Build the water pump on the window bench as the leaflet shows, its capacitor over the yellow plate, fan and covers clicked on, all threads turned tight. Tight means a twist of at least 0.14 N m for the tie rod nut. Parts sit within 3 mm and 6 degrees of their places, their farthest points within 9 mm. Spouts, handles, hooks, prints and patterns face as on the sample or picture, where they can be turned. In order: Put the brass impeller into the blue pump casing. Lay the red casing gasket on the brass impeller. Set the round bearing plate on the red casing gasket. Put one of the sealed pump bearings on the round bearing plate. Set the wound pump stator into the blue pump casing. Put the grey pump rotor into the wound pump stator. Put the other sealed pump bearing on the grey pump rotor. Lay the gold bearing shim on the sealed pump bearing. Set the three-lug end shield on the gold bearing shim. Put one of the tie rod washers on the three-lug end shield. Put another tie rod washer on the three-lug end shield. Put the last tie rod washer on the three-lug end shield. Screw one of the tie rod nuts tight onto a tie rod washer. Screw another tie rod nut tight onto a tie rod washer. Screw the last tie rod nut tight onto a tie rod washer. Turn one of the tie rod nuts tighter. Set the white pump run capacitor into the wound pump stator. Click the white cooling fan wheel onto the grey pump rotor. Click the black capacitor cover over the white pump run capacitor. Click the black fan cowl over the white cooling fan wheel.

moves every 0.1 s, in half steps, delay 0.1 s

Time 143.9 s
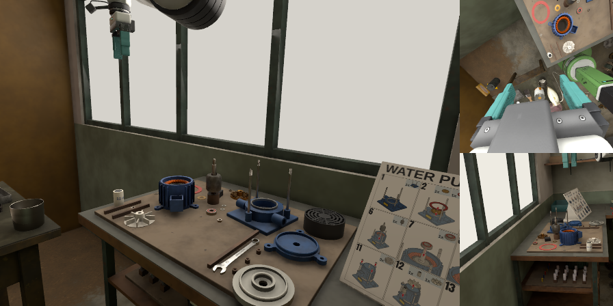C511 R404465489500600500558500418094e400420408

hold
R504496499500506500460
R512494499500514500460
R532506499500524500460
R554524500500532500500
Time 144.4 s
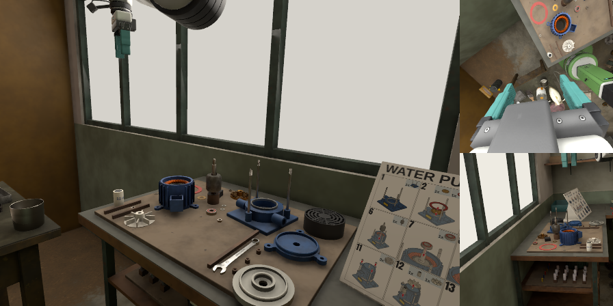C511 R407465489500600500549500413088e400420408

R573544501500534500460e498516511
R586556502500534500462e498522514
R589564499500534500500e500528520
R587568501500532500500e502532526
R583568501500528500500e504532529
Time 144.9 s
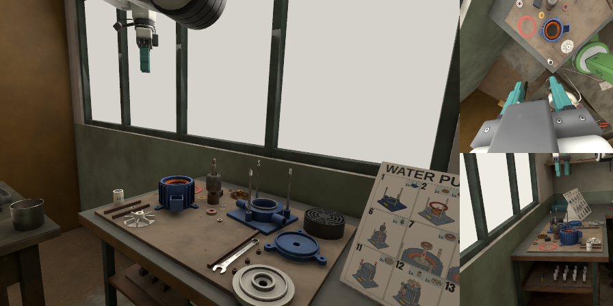C511 R429480489499600500520500402045e400427412

R584568500499528498500e508534534
R583570501499528498500e511538539
R583572501502526499500e514536539
R583574501502524499500e518536541
R580574501500524500500
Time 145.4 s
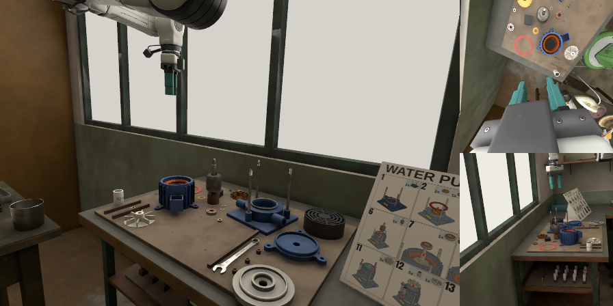C511 R451500490500600500495500400041e403436423

R580574501500526500500
R579574499500526500500
R577574500500524500500e533542548
R576576502500524500500e538542549
R577578500500524500500e540544548
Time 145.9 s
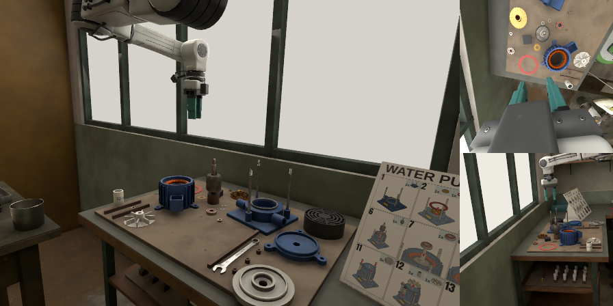C511 R473520490499600500472499404041e412448436

R577578500502524499500e546548546
R576578502502524499500e545546541
R573580501500524500500e554552543
R573580501500526500500e557548540
R570582501500526500500
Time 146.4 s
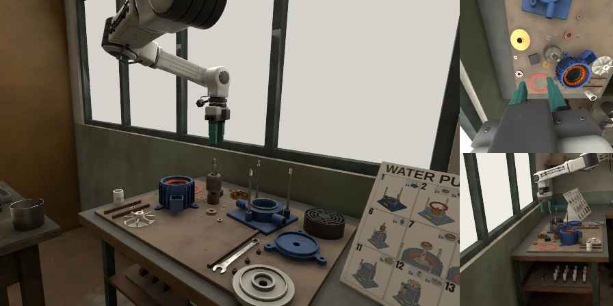C511 R493542490500600500450499413041e426461448

R567584500502524499500
R564586500502524499500
R562590499500526500500
R557590500500528500500e563552518
R542584499502526499500e554544513
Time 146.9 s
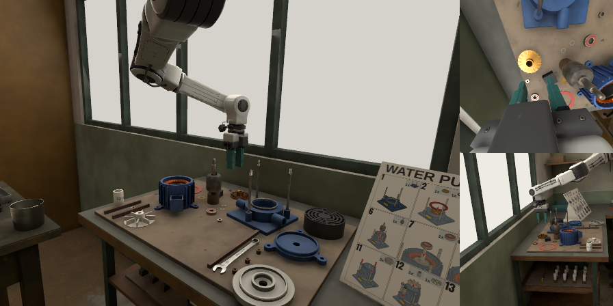C511 R510566490499600499431499428041e443477455

R527570500502522499500
R514546499502514499500
R506524501502508499500
R500508500
R500502500
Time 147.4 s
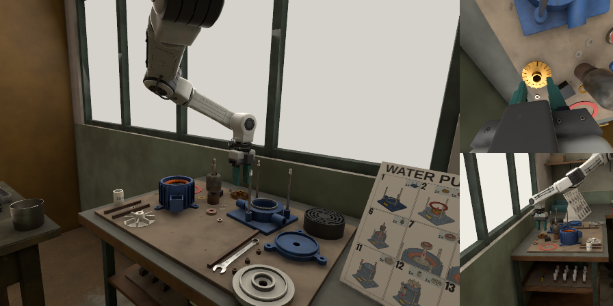C511 R514578490500600500422500437041e448483455

hold
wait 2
R498516501
R497534500
R499542498
R499538498
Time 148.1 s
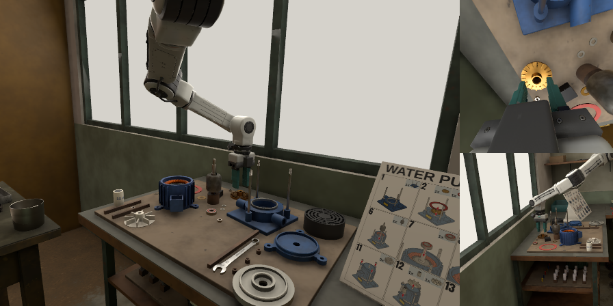C511 R514583490500600500423500437041e450487454

R498526501
R498514501
R500504500500500500500
hold
hold
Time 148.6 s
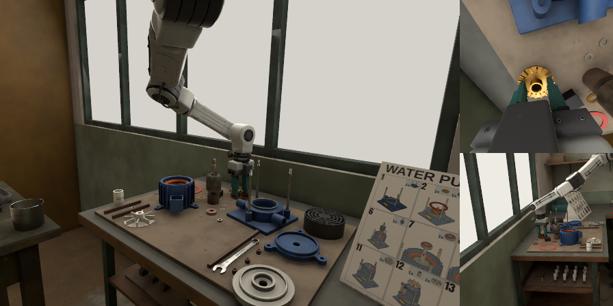C511 R514588490500600500423500437041e451489453

R500498500500500500460
R500498500500500500460
R500500500500500500460
hold
R500500500500500500460
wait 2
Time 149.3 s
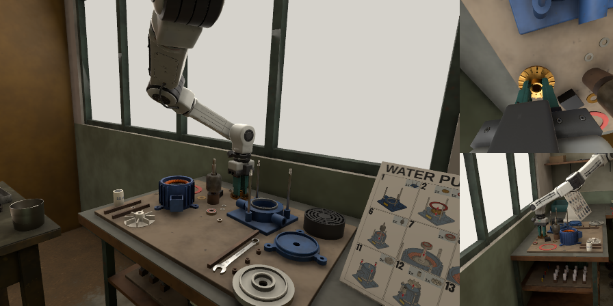C511 R514588490500600500423500437024e451489453

hold
R500488500
R500470500
R500442497500504500500e484460512
R502414496500510500500
R503398490498520501500
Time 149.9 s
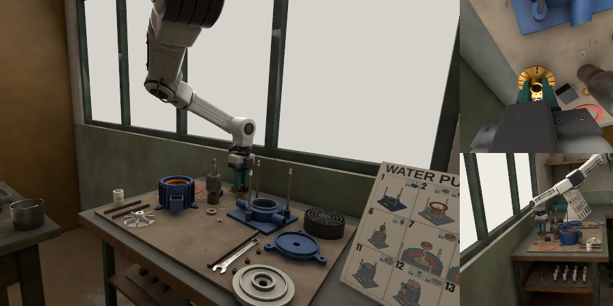C511 R514577490500600500420500439024e448482455

R507394482498528501500
R512398472500534500500e479434508
R516402461500540500500e482438506
R519406451500546500500e482464499
R522414442497550500500e486476498
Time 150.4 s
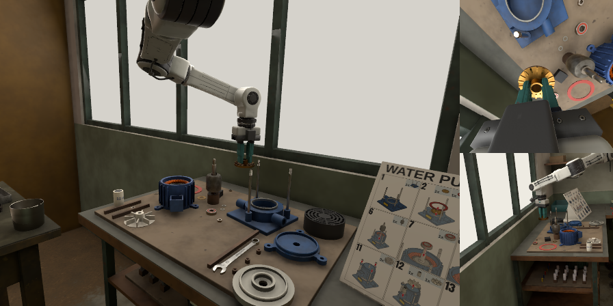C511 R517550481500600501405500469024e442467456

R526424434497554500500e490494497
R530436426500558500500e500500500
R530454423500560500500e508514501
R530474423500560500500e516514505
R530502423500560500500
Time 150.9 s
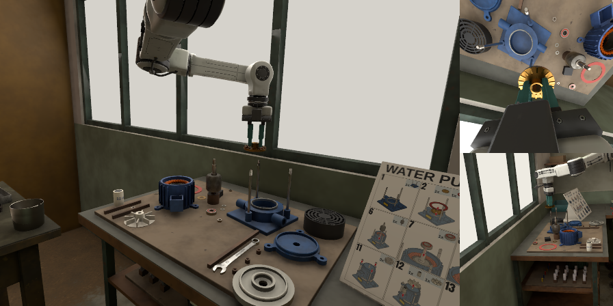C511 R524535462500600500403500523024e443468457

R530530426500560500500
R525558437498556501500
R519582451498548501500
R512596466499540498500
R507602480499530498500
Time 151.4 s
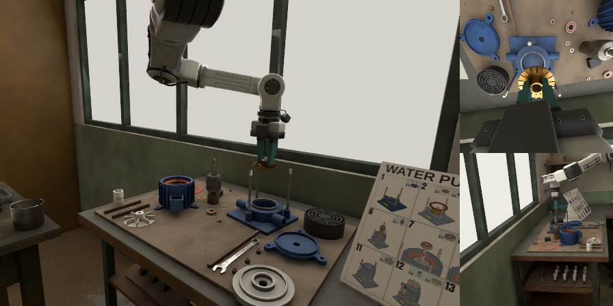C511 R530552447500600500425500566024e450477458

R503594490500520500500
R502582496500510500500
R499558498
R500534500
R498514501502500499500
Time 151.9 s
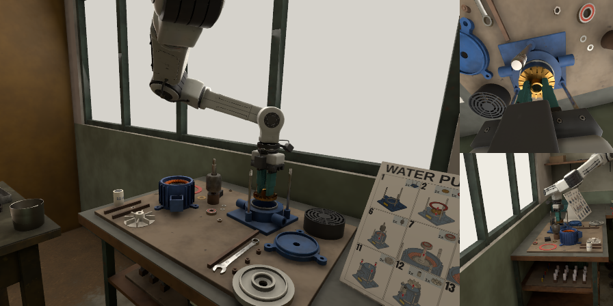C511 R531572446500600500431500573024e453487455

hold
hold
hold
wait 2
R500508500
R500520500
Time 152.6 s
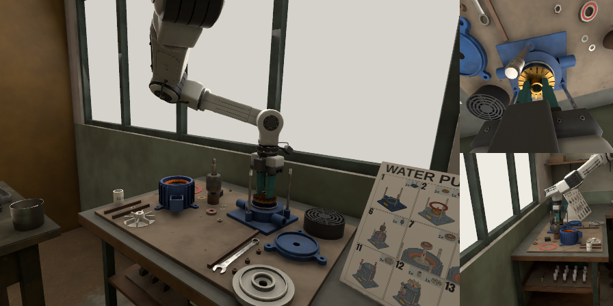C511 R531572446500600500431500573024e453487455

R500524500
R502520499
R500518500
R500520500
R500520500
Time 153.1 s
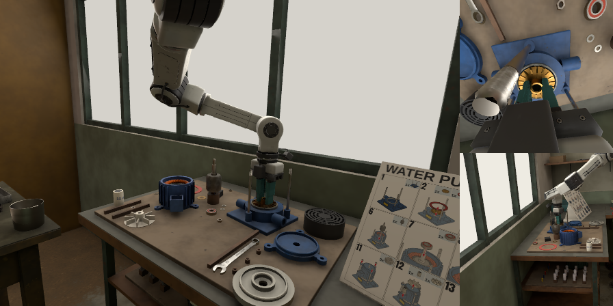C511 R531579446500600500431500573024e454490454

R500518500
R500512500
R499506498
R499502498
R500500500
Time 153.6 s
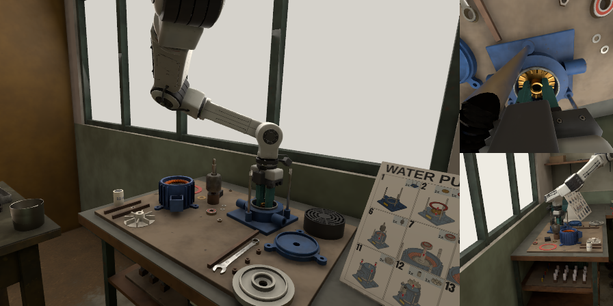C511 R531582446500600500431500573024e454492453

hold
hold
R500500500500500500510
R500500500500500500509
hold
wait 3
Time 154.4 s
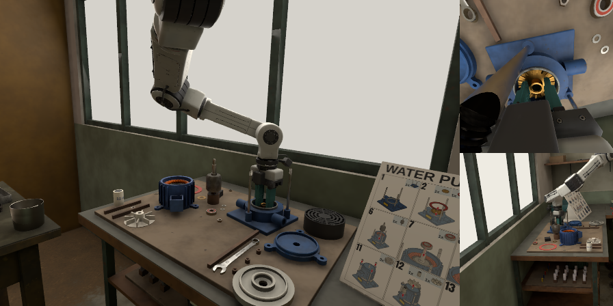C511 R531582446500600500431500573033e455492453

hold
hold
R500480500500500500523
R500456500500498500500
R495428504500488500500
R489410508500480500500
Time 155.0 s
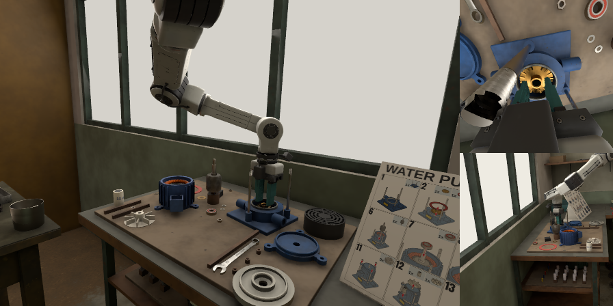C511 R531574446500600500429500570039e453488455

R477402519500472500500
R466404528498466501500
R451414538498462501500
R441426548500458500500
R433440557500456500500
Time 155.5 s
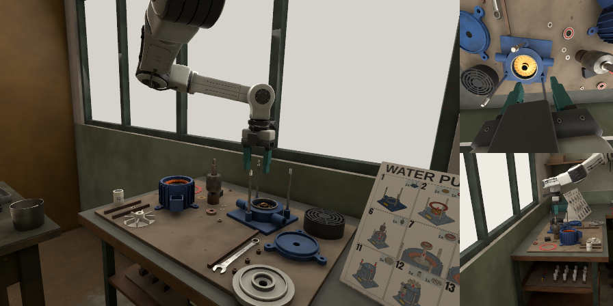C511 R520550455500600500410500544056e439475453

R428452560500454500500
R423466564498454501500
R418478568498454501500e445480466
R416490569500454500500e450484465
R418500568501454502500
